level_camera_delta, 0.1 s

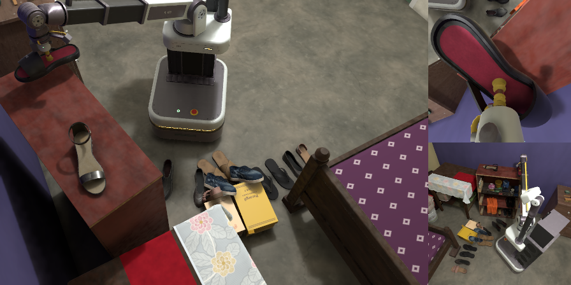R -551 1017 961, -3 100 -3, 23 -2 -97, 0. Camera 2079, 5 85 52, 100 -6 0

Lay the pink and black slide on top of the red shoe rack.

R456510485502500498500
